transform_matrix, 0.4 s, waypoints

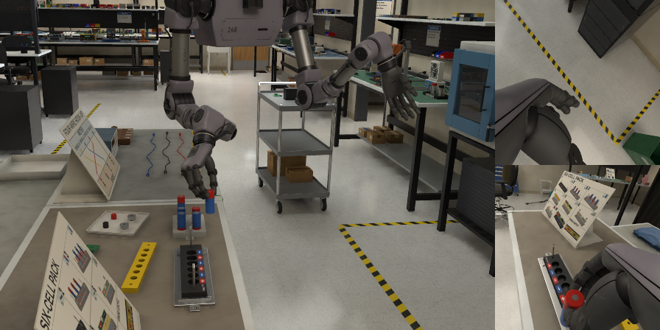R 444 -344 183, 38 15 -91, 37 -93 0, 19, tips 15 30 124, 22 65 125, 5 64 125, -12 43 56, -28 40 51. L 526 349 388, 81 -4 -58, 45 -61 66, 96, tips 15 12 123, 26 -105 124, 5 -106 125, -16 -106 122, -40 -102 103. Base. Camera 1660 -984 672, -81 51 -29, 53 85 2
right matrix: 0.847 0.370 0.383 0.444 0.337 -0.929 0.153 -0.344 0.412 -0.001 -0.911 0.183; gripper: 0.019; thumb: 0.015 0.030 0.124; index: 0.022 0.065 0.125; middle: 0.005 0.064 0.125; ring: -0.012 0.043 0.056; little: -0.028 0.040 0.051
left matrix: 0.381 0.445 0.810 0.526 0.794 -0.607 -0.040 0.349 0.474 0.658 -0.585 0.388; gripper: 0.096; thumb: 0.015 0.012 0.123; index: 0.026 -0.105 0.124; middle: 0.005 -0.106 0.125; ring: -0.016 -0.106 0.122; little: -0.040 -0.102 0.103
base: 0.000 0.000 0.000

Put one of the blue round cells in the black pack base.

right matrix: 0.898 0.166 0.407 0.484 0.152 -0.986 0.067 -0.406 0.412 0.001 -0.911 0.122; gripper: 0.005; thumb: 0.016 0.040 0.122; index: 0.022 0.059 0.124; middle: 0.005 0.058 0.123; little: -0.027 0.040 0.051
left matrix: 0.381 0.445 0.810 0.526 0.794 -0.607 -0.040 0.349 0.474 0.659 -0.585 0.388
